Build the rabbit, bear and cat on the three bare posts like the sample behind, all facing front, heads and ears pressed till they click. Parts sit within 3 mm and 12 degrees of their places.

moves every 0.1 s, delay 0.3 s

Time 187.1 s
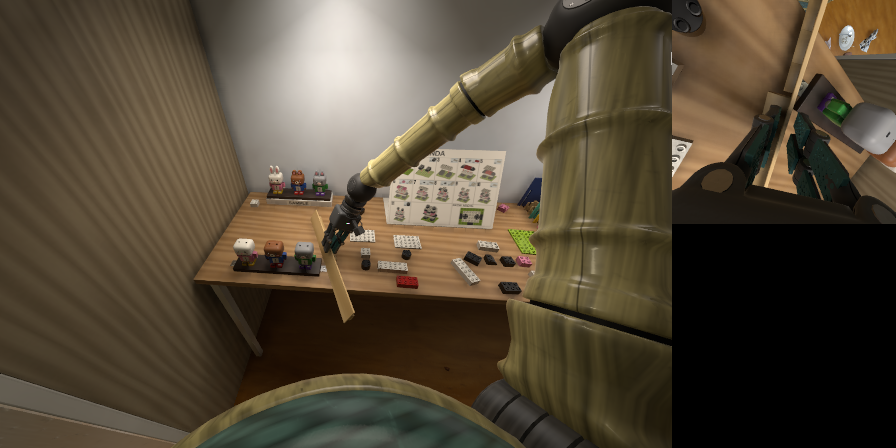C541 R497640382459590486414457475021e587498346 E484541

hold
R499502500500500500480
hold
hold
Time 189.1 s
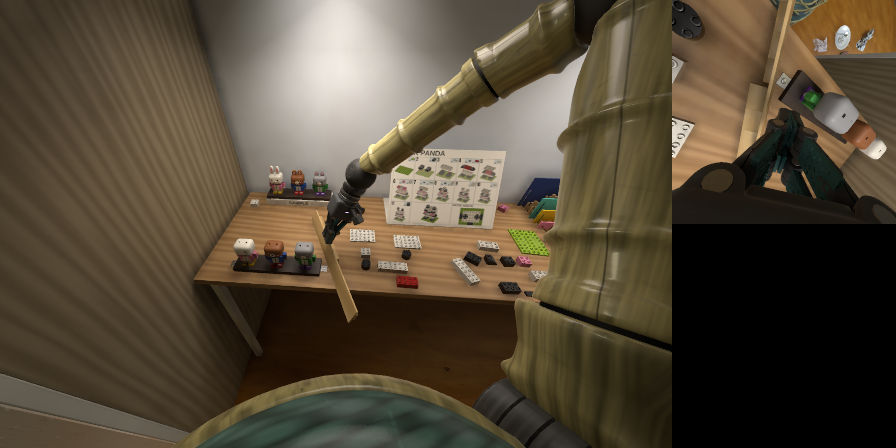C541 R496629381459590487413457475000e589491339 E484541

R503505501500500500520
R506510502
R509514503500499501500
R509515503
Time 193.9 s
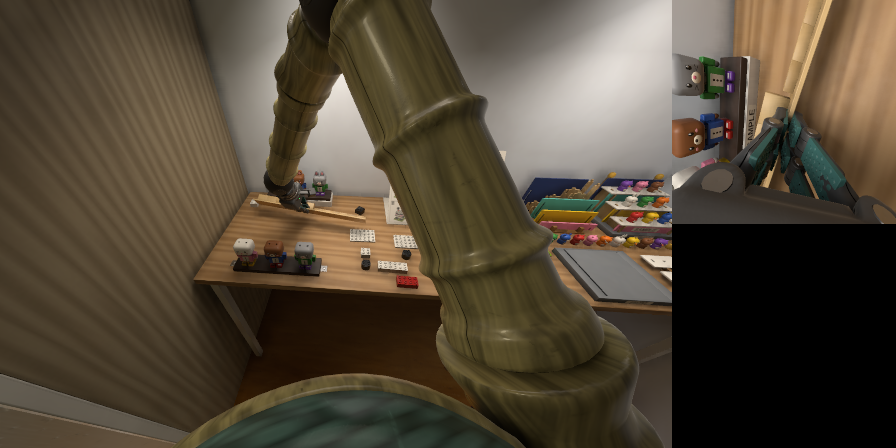C541 R467633424513583555480556420005e507491333 E484541

R477507513506494500500e514516525
R485509508503498500500e516515524
R494508504e512511517
R499504500e507505508
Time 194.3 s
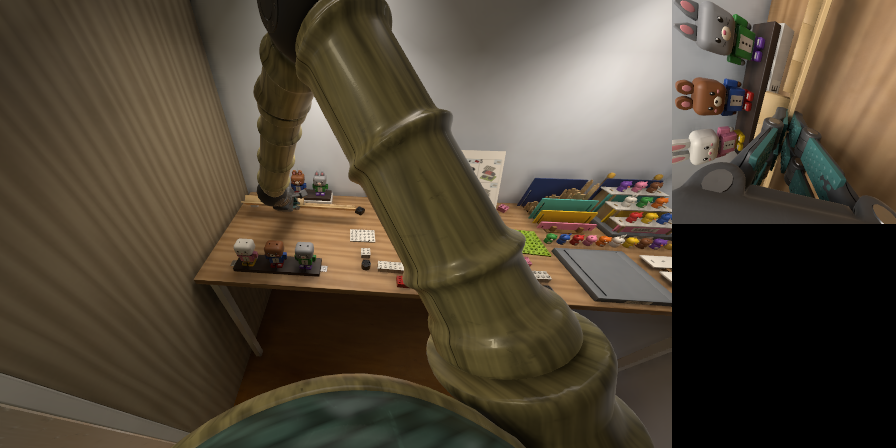C541 R458634429507572569494569428005e497495331 E484541

hold
hold
hold
R500501500
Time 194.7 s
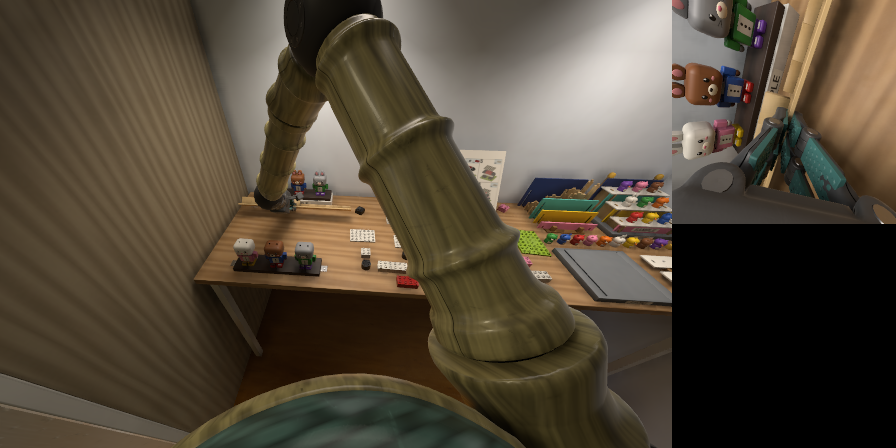C541 R454637431505571571495571430005e502500339 E484541

R500503500
R500505500
R500505500
R500504499
R500504499
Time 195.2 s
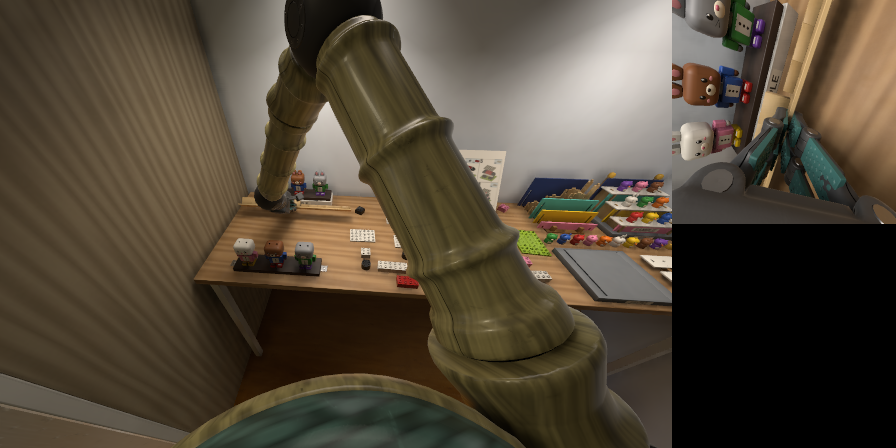C541 R454638431505571570495571429005e502500339 E484541

R500505500
R500506500
R499505499
R499505499
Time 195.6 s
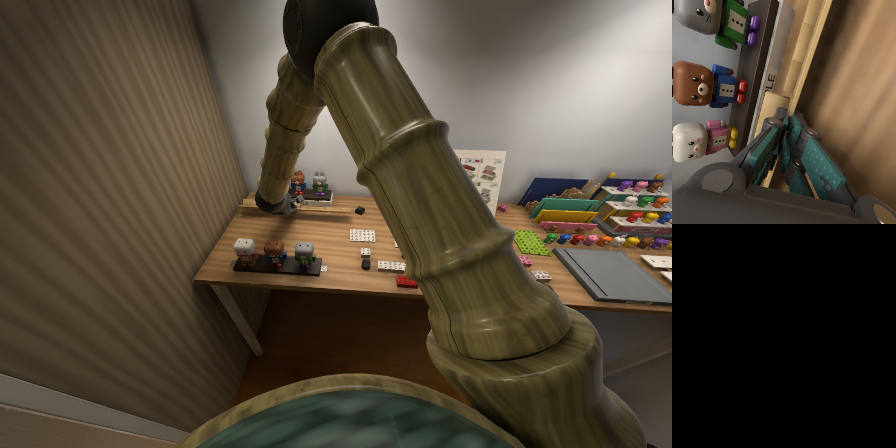C541 R454641431505571570495571429005e501502340 E484541

R500505500
R500505500
R500504500
R500504499
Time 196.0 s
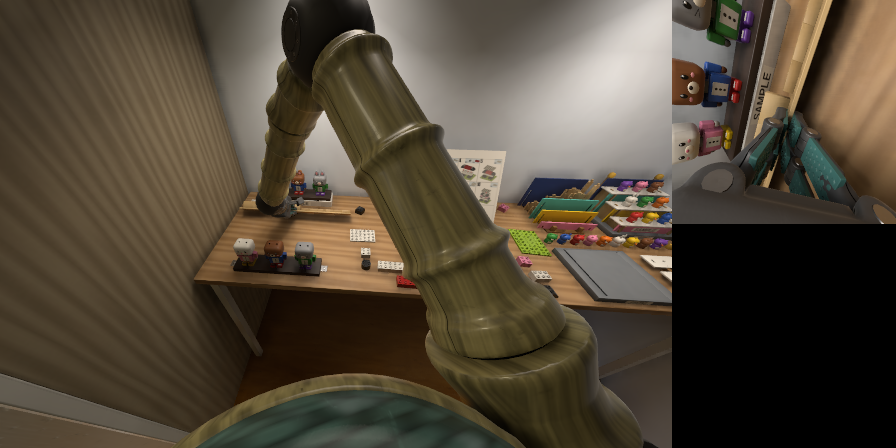C541 R454643431505571570495571429005e500504341 E484541

R500505499
R500504500
R500499500
hold
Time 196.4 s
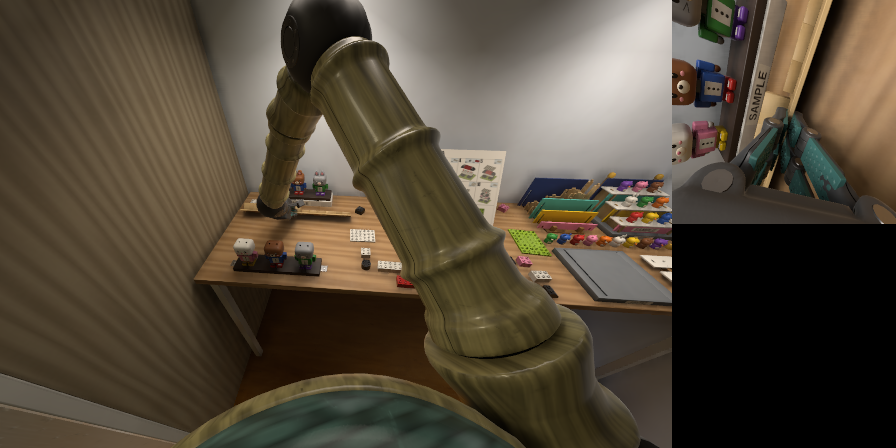C541 R454645431505571570495571429005e500505342 E484541

hold
hold
hold
hold
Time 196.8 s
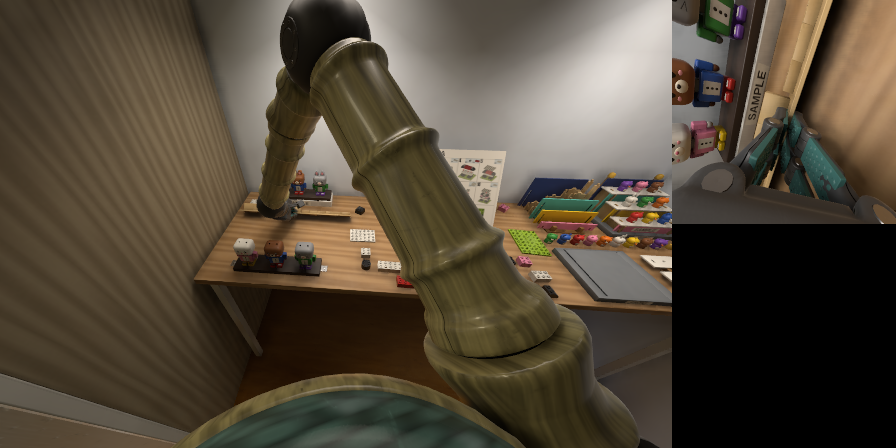C541 R454646431505571570495571429005e499505342 E484541

R500498499500499500510
R500497499500499500508
R500499496
R499502492
R499505489
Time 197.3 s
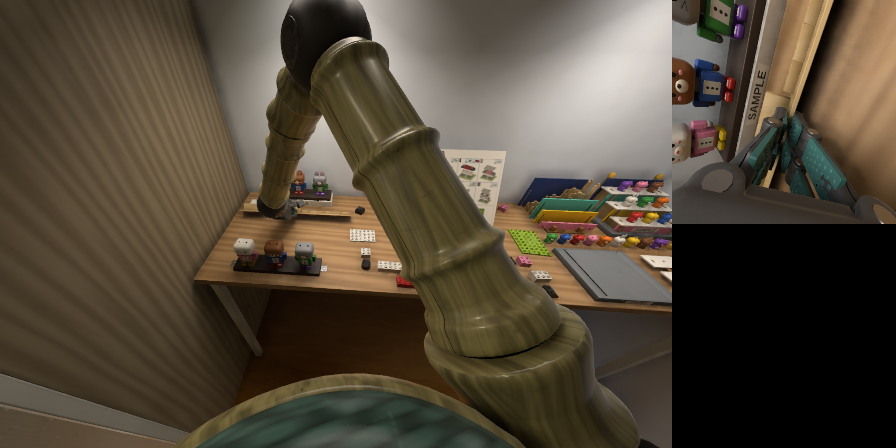C541 R454645431505571570496571429013e500505342 E484541

R499505489
R499504490
R499503491
R499502491
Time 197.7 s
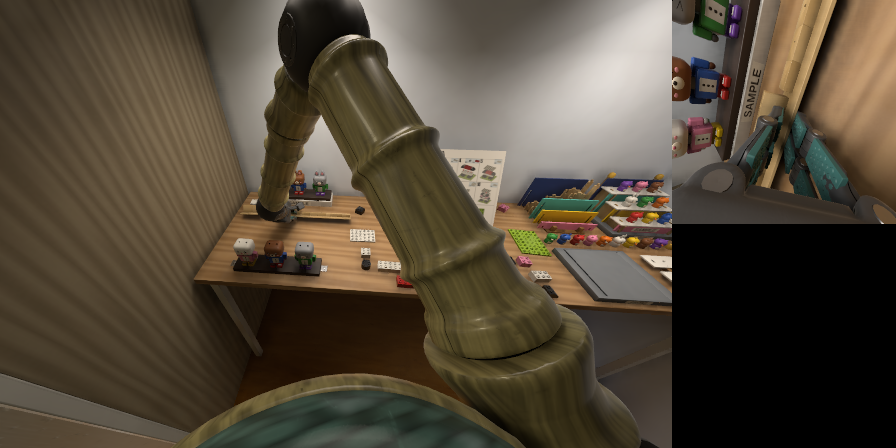C541 R454647427505571570496571429014e499504341 E484541

R499500490
R499495488e502493496
R500488486e515489500
R500476484e524482499
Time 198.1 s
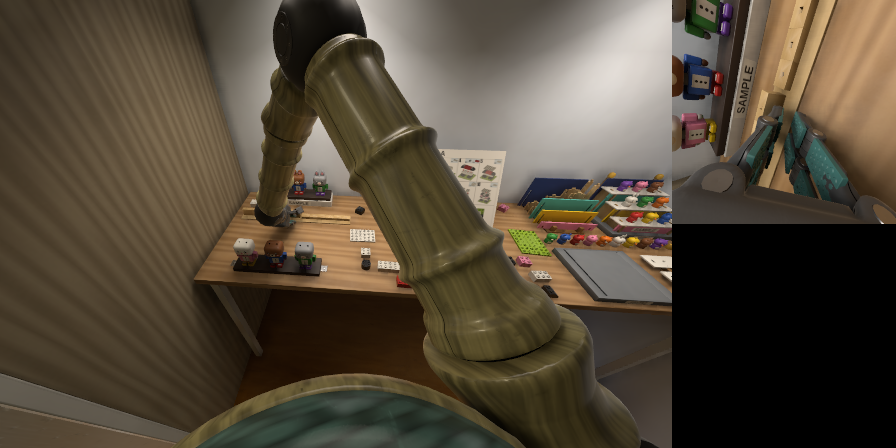C541 R453648423505571571496571429014e498504340 E484541

R499466484e520475489
R498458486e514470480
R498458488e512471478
R500467492
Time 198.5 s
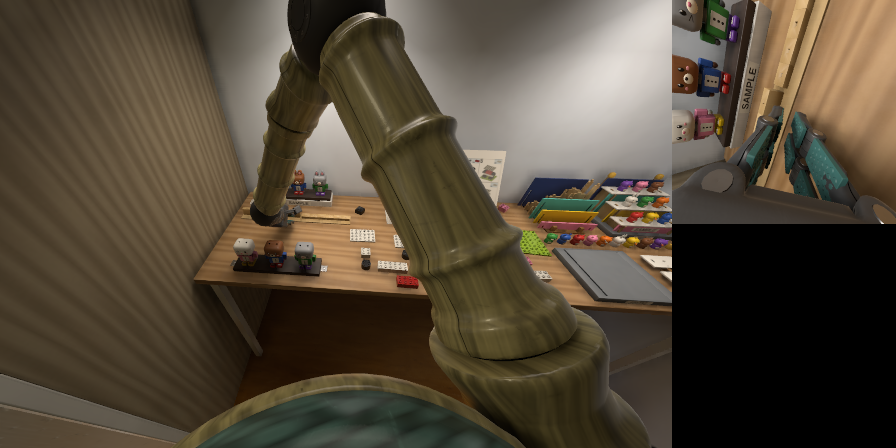C541 R453640417505571571495571429014e503499339 E484541

R501478495
R500489497
R499497499
hold
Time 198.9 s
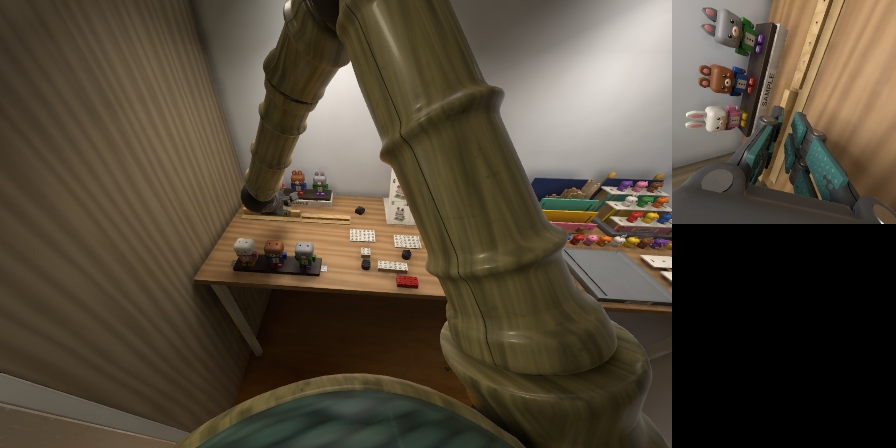C541 R453626413505571571496571430014e508487331 E484541

hold
R500492500
R502483498500500500540
R512477487499498500540
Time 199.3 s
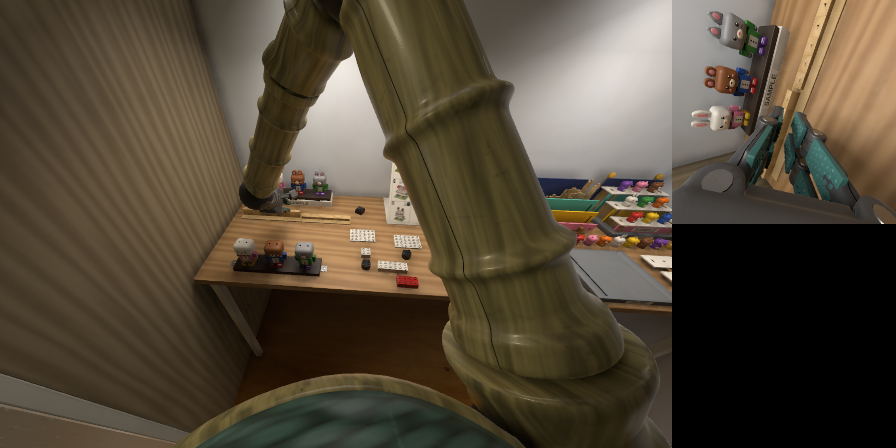C541 R453623412505571570496571429014e509486329 E484541

R524476475497495500540e535472483
R535479465493487500540e556469485
R539485461488480500540e569471486
R536491464487479499540e564477486
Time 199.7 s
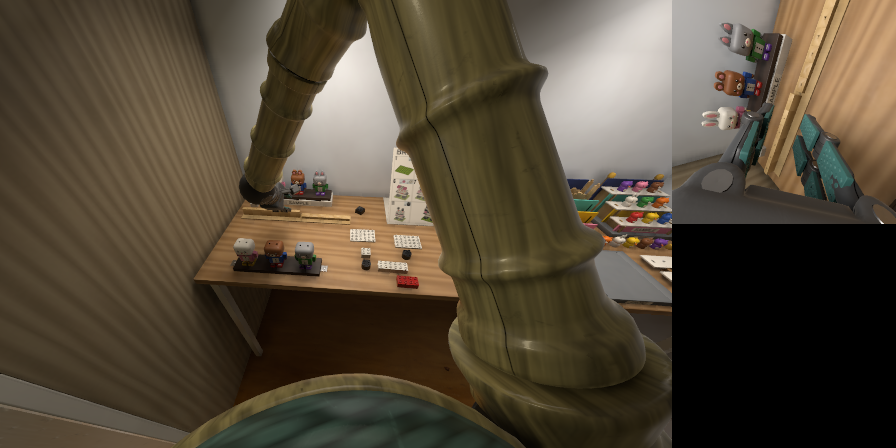C541 R456616408503572570497570429050e513481325 E484541

R530493469488481498517e546482482
R526495471489482497500e533483478
R524494473490483496500e537489485
R524495475491484496500e554499500
